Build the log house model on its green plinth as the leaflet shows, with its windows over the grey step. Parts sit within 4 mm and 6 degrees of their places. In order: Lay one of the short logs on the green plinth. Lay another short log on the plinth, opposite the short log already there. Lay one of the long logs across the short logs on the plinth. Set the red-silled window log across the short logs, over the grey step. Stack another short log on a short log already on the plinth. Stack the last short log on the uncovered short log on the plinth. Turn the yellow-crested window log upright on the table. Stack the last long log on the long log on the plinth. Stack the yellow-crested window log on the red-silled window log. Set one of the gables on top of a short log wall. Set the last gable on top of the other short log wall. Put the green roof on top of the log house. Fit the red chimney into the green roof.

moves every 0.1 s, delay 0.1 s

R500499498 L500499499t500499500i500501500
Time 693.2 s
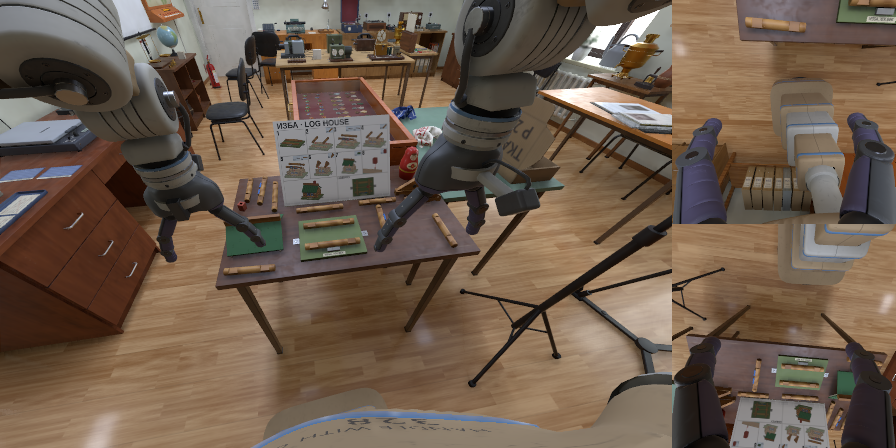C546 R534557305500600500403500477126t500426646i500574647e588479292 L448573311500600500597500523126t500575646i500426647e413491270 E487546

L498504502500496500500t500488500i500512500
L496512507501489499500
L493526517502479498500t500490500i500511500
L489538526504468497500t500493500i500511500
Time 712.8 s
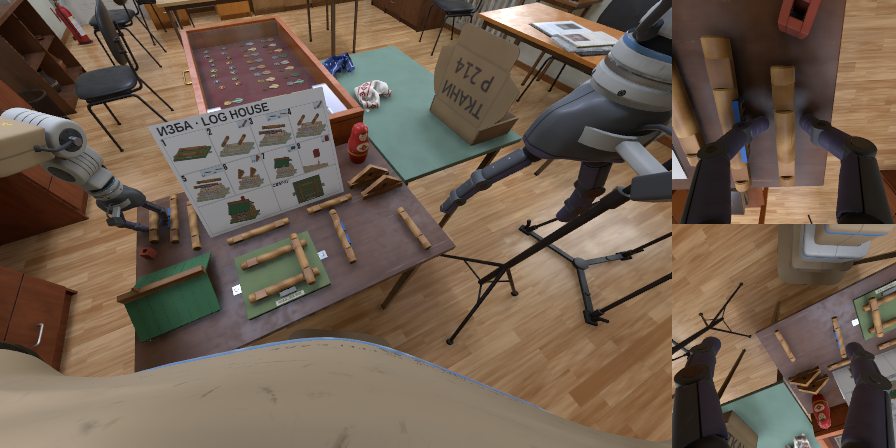C557 R556553296500600500400500508126t500426646i500574647e604476267 L368634339500600500409500458031t500524646i500477646e381538292 E505557

L500500498t500494500
Lt500494500i500504501
Lt500494500i500504501
Lt500496499i500504499
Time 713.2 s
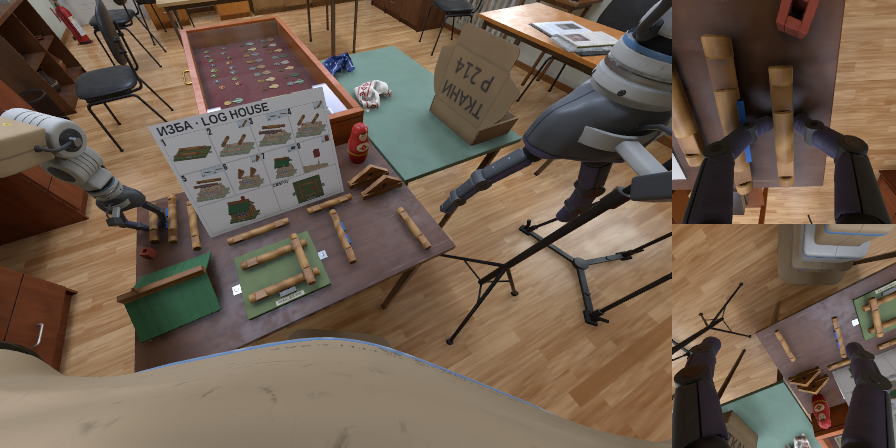C557 R556553296500600500400500508126t500426646i500574647e604476267 L368634339500600500409500458018t500517647i500482647e381538292 E505557

Lt500490495i500515494
Lt500483491i500525488
Lt500481491i500526487
Lt500480491i500527487
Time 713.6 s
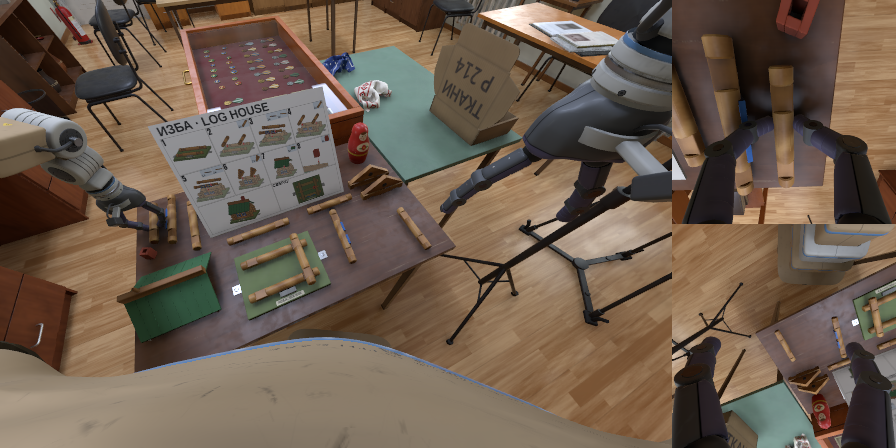C557 R556553296500600500400500508126t500426646i500574647e604476267 L368634339500600500409500458015t500516646i500484646e381538292 E505557

hold
hold
L502491498500501500500
L502482498500503500500
L504471496500515500500e493479497
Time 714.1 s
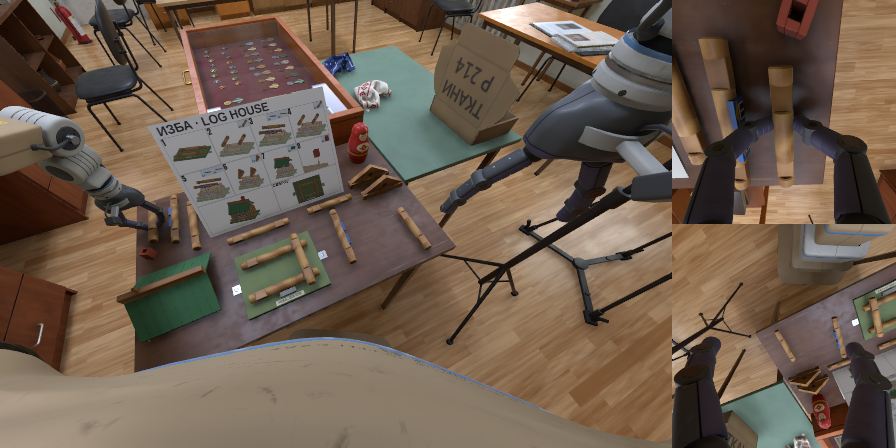C557 R556553295500600500400500508126t500426646i500574647e604476266 L368632338500600500409500459015t500515646i500484646e381538291 E505557

L508465491499528500500
L513468484499538499500
L516476478499543499500
L520483474499543499500
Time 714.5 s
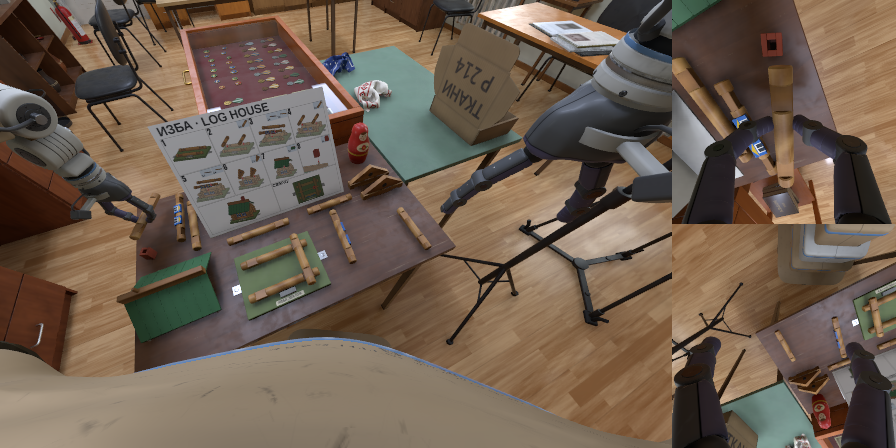C557 R556553295500600500400500508126t500426646i500574647e604476266 L372620334501600500400501503015t500515646i500484646e376528286 E505557

L525486473499543498500
L533489473499544498500
L541491476499544498500
L550493481500544498500e503493504
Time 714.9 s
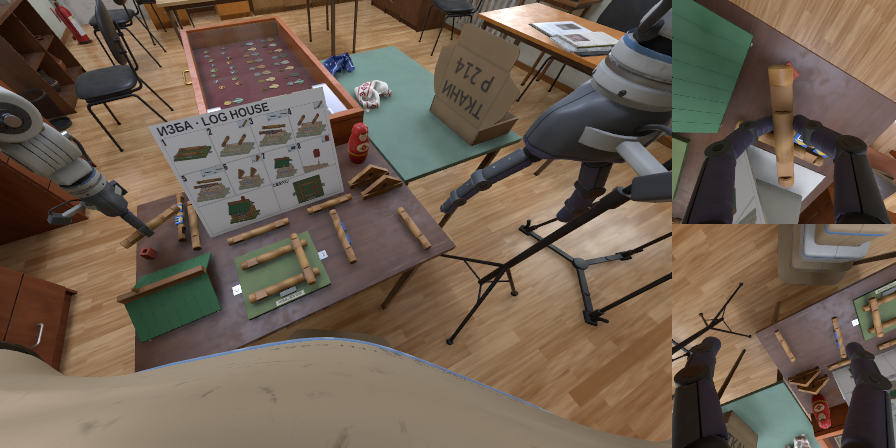C557 R556553296500600500400500508126t500426646i500574647e604476267 L385615323502600498423503564015t500515646i500484646e370524278 E505557

L556494485500543498500e511491515
L561495487500544498500
L562497488500543498500
L564498486500544498500
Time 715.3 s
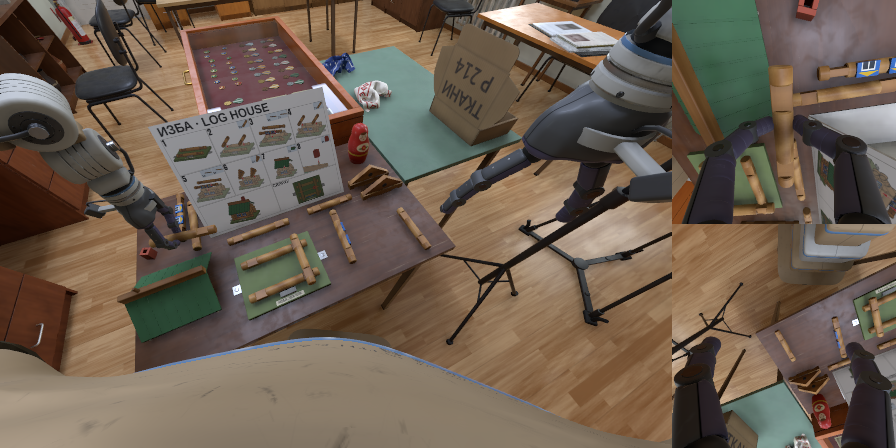C557 R556554296500600500400500508126t500426646i500574647e604476267 L409613318502600497479503598015t500515646i500484646e373522282 E505557

L562499486500543498500
L559501483500544498500e536495532
L554502481501544498500e539496529
L546505480502543498500e537500524
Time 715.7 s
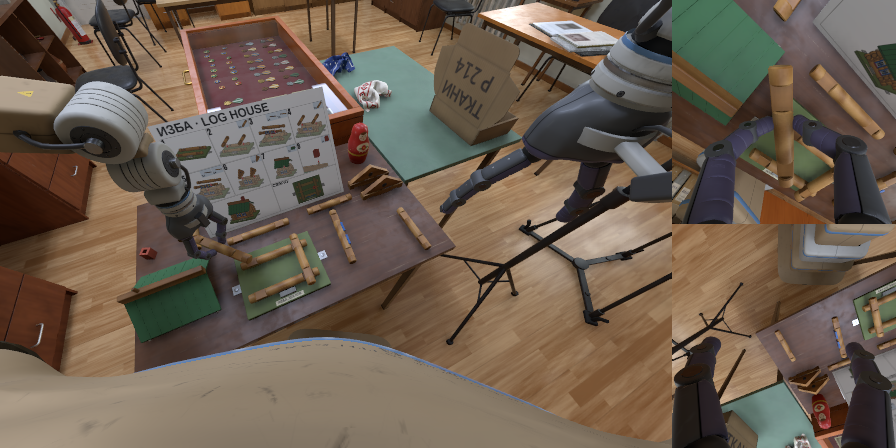C557 R556553295500600500400500508126t500426646i500574647e604475267 L434613311501600497543502590015t500515646i500484646e387519296 E505557

L538509480501542499500
L526513484501536500500
L517516489502528500500
L509514494501515499500
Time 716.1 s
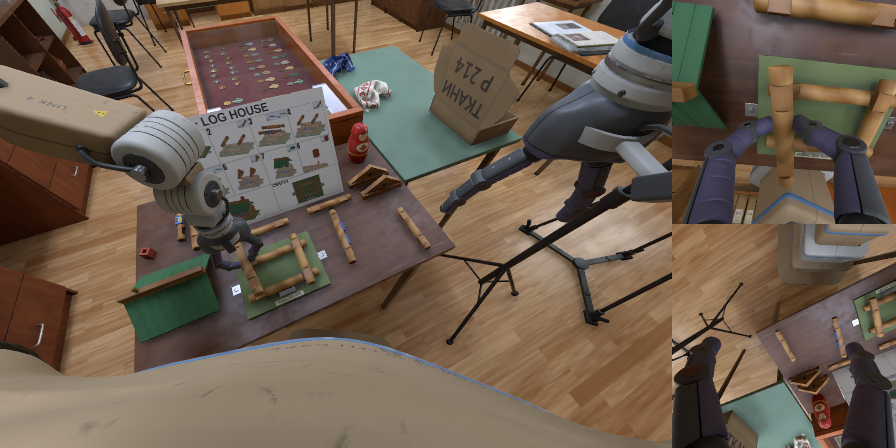C557 R556553295500600500400500508126t500426646i500574647e603475267 L448618304500600499586501551015t500515646i500484646e402521306 E505557

L503510498500506499500
L500505499
hold
hold
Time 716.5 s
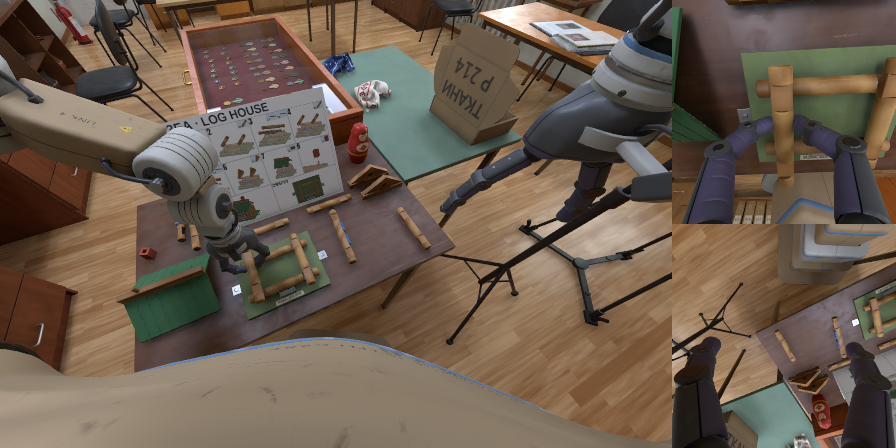C557 R556553295500600500400500508126t500426646i500574647e604476267 L450623304501600499591500542015t500515646i500484646e405525308 E505557

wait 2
L499499499
hold
L499499499
hold
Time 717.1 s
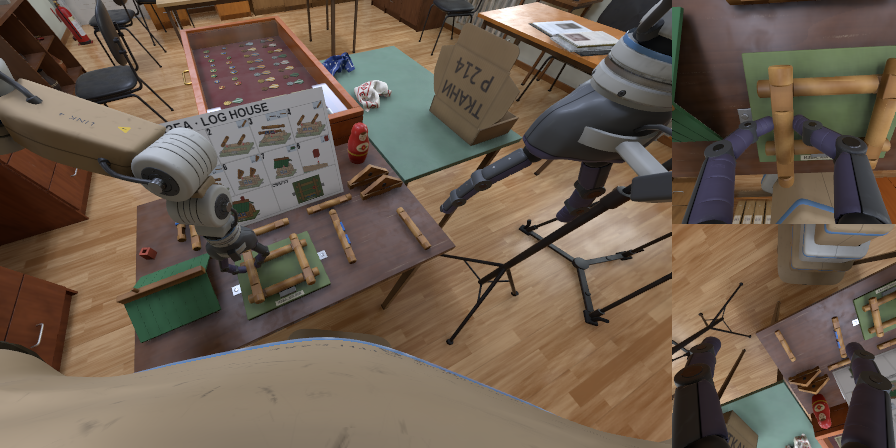C557 R556553295500600500400500508126t500426646i500574647e604476267 L450623304501600499591500542015t500515646i500484646e404525307 E505557

hold
L500503499
L500507499
L500508499
L500507499
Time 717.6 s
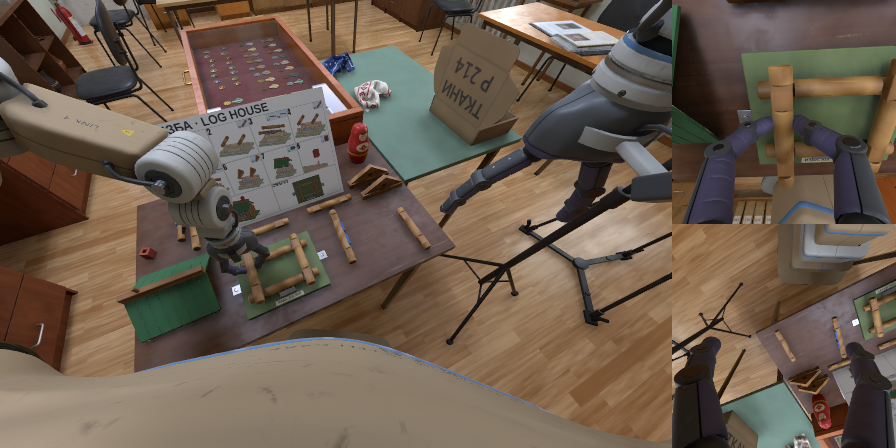C557 R556553295500600500400500508126t500426646i500574647e604476267 L450624303501600499591500542015t500515646i500484646e404526308 E505557

L500506499
L501504499
L501503499
L500502499
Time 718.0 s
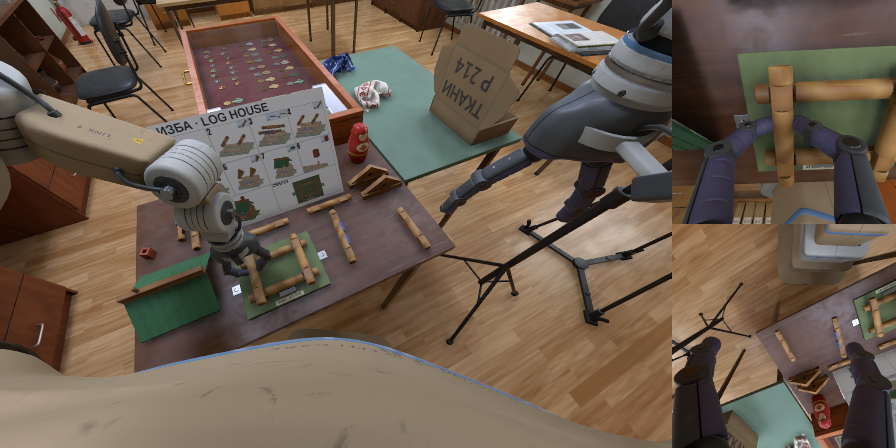C557 R556553295500600500400500508126t500426646i500574647e604476267 L450628303501600499591500542015t500515646i500484646e405529308 E505557

L500501499
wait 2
Lt500490496i500515494
Lt500500499i500501500
Lt500502500i500498500
Lt500504500i500496500
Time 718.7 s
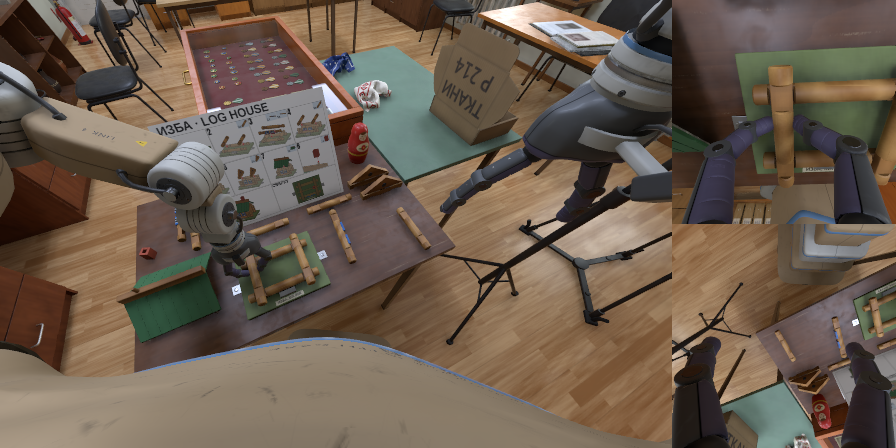C557 R556553295500600500400500508126t500426646i500574647e604476267 L450628304501600499591500542017t500516646i500483646e405529308 E505557

Lt500509500i500492500
Lt500509500i500492500
Lt500506500i500495500
Lt500501500
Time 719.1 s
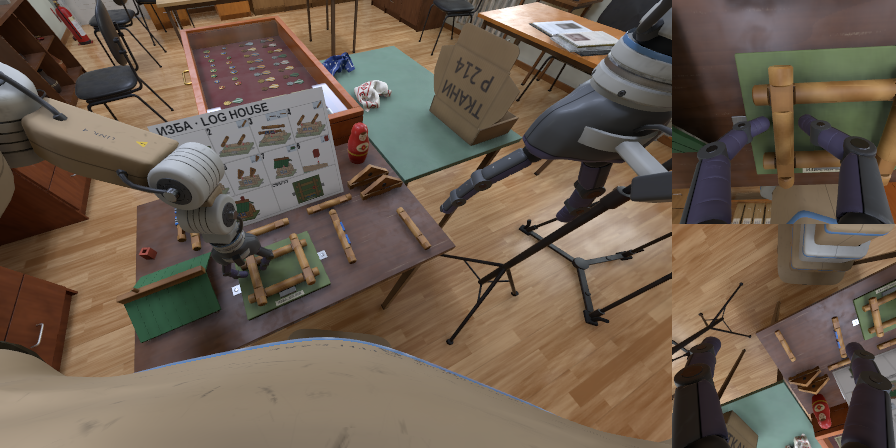C557 R556553295500600500400500508126t500426646i500574647e604476267 L450629304501600499591500542032t500525646i500476646e405529308 E505557

hold
hold
L499491499
L499483500500497500500
L499477506500486500500
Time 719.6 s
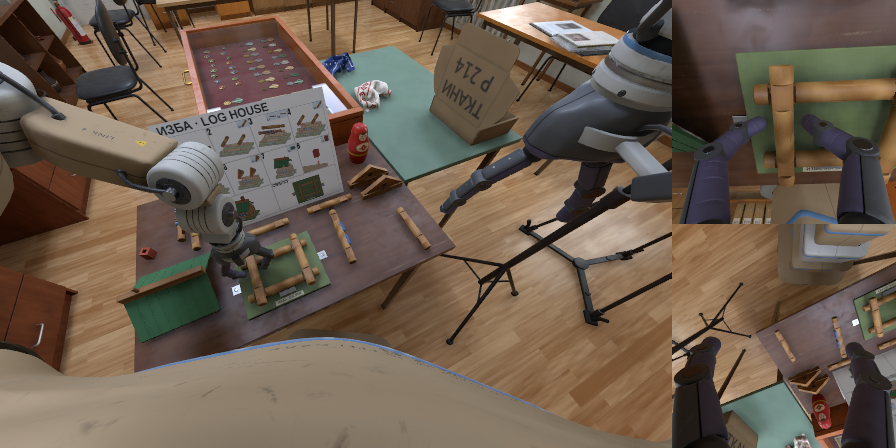C557 R556553295500600500400500508126t500426646i500574647e604476266 L450627303501600499591500542035t500526646i500474646e405529308 E505557

L499475513500475501500e497480498
L497479522500465501500
L497487528500459500500
L496494532500458500500
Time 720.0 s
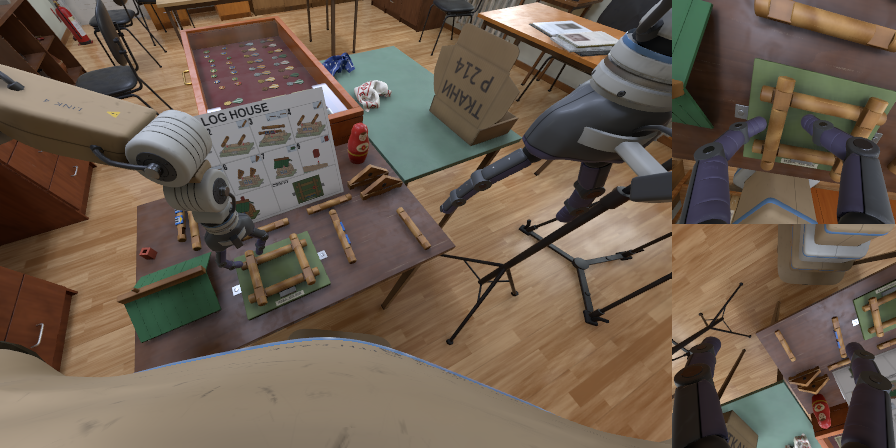C557 R556553296500600500400500508126t500426646i500574647e604476267 L449618309500600499571500570035t500526646i500474646e403522307 E505557

L495498534500458501500
L495502534501458501500
L496505533501457500500
L497508528501459500500
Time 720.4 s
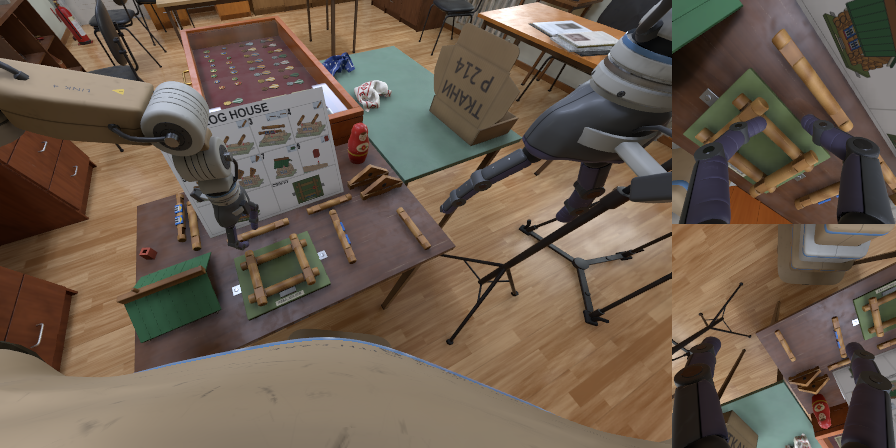C557 R556553295500600500400500508126t500426646i500574647e604476267 L447618324500600499514501599035t500526646i500474646e403523307 E505557

L497511523501463501500e511510506
L498514515501474501500
L499515506501485501500
L500509501501494500500
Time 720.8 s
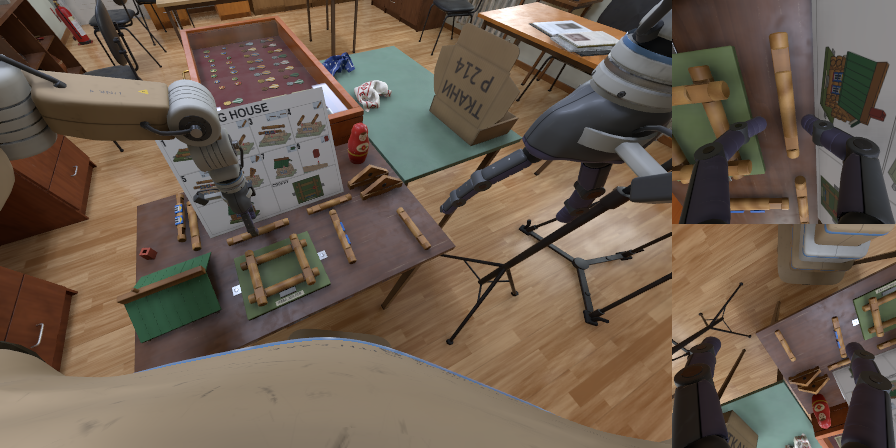C557 R556553295500600500400500508126t500426646i500574647e604476266 L445623335500600499463501593035t500526646i500474646e406528308 E505557

L500503499
hold
hold
L500505499
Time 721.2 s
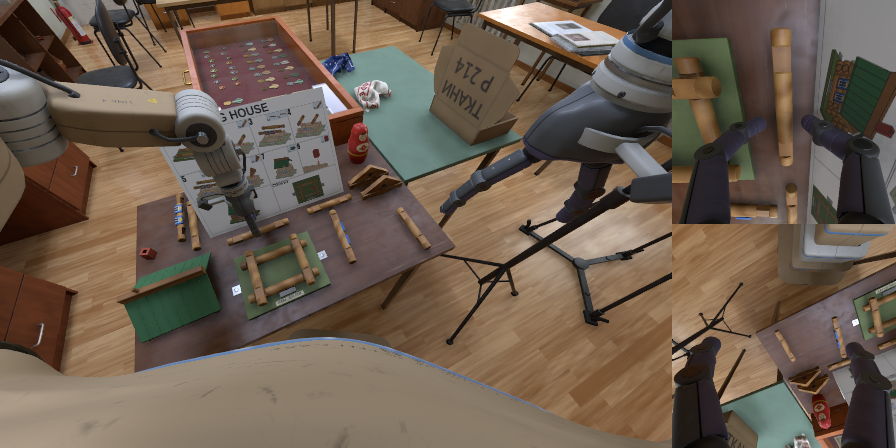C557 R556553295500600500400500508126t500426646i500574647e604476266 L445626335500600500458500591035t500526646i500474646e407530308 E505557

L500512499
L500514499
L500514499
L500511499
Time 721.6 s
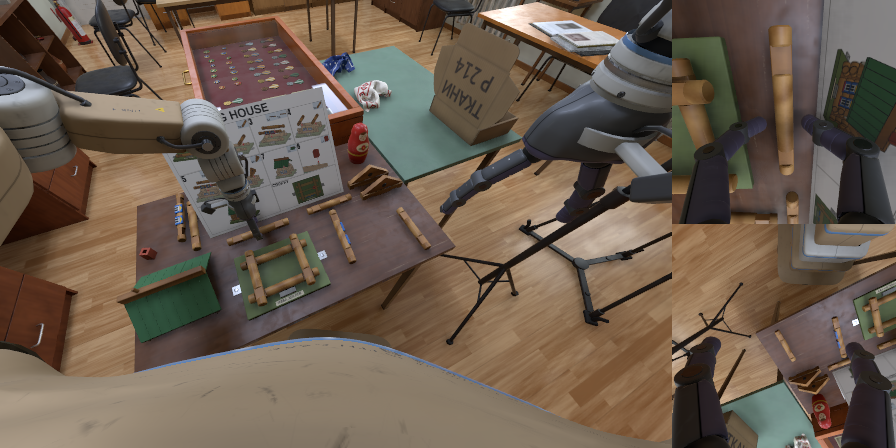C557 R556553295500600500400500508126t500426646i500574647e604476266 L445630335500600500458500591035t500526646i500474646e408533309 E505557

L500507499
L500503499
hold
hold
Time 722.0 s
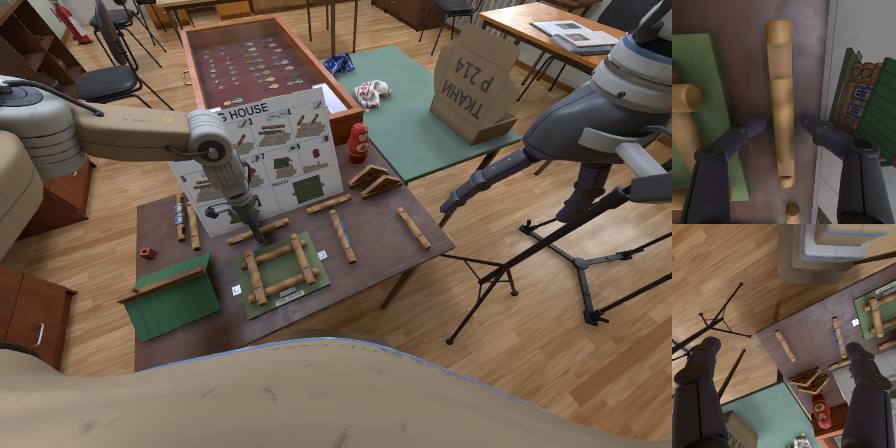C557 R556553295500600500400500508126t500426646i500574647e604476266 L445634335500600500458500591035t500526646i500474646e408535309 E505557

hold
Lt500496500i500504500
hold
Lt500496500i500504500
Lt500496500i500504500
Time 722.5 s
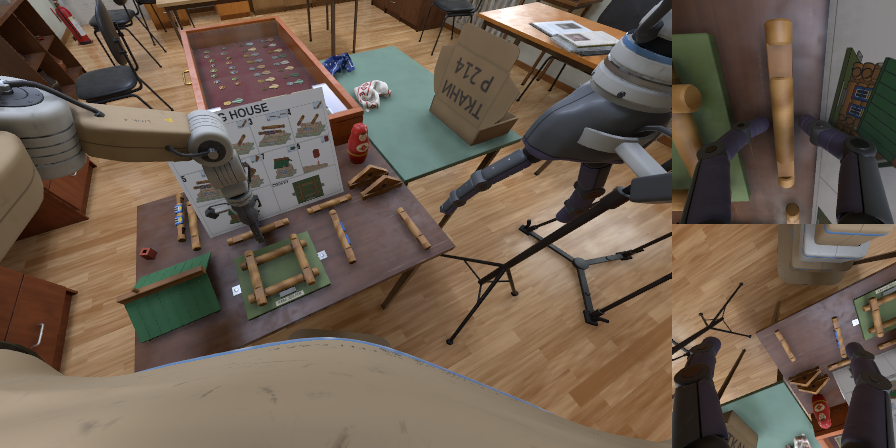C557 R556553295500600500400500508126t500426646i500574647e604476266 L445634335500600500458500591029t500522646i500477646e408535309 E505557

Lt500496500i500504500
Lt500496500i500504500
Lt500496500i500504500
Lt500496500i500504500
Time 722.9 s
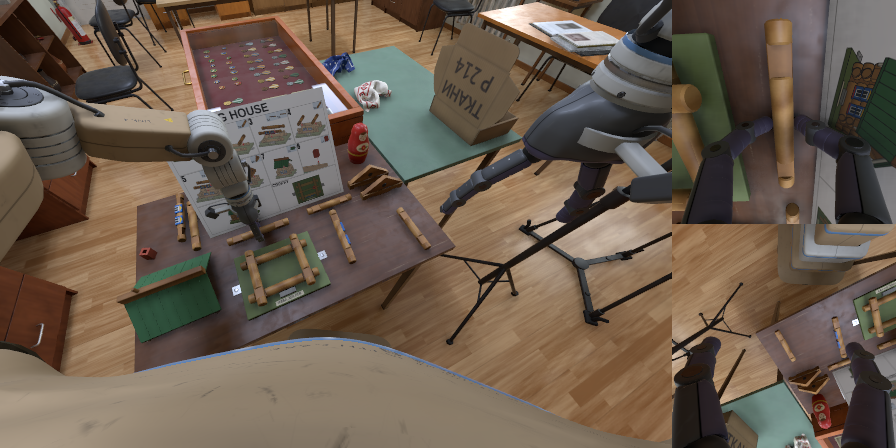C557 R556553295500600500400500508126t500426646i500574647e604476266 L445634335500600500458500591019t500517646i500482646e408535309 E505557

Lt500499499i500502499
Lt500494498i500510497
Lt500489495i500516493
Lt500488495i500518493
Lt500487495i500518493
hold
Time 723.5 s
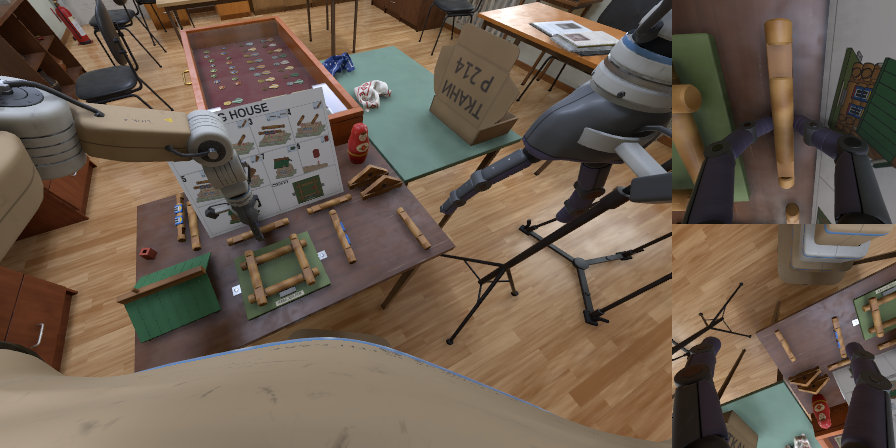C557 R556553295500600500400500508126t500426646i500574647e604476266 L445635335500600500458500591016t500516645i500483646e408535309 E505557

hold
L500491498
L502481497
L508470489
L516464480
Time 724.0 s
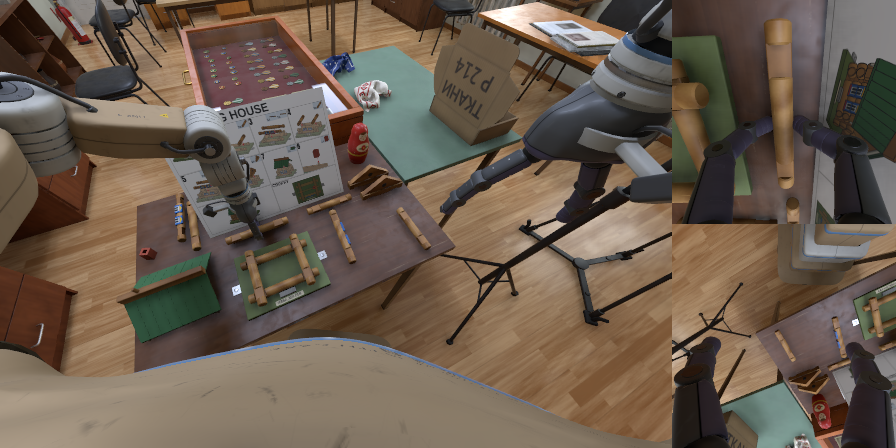C557 R556553295500600500400500508126t500426646i500574647e604476266 L445631335500600500458500591016t500515645i500483646e407533308 E505557

L523466471e506479502
L527473464e515476503
L525487466e518487504
L519501472e516501504
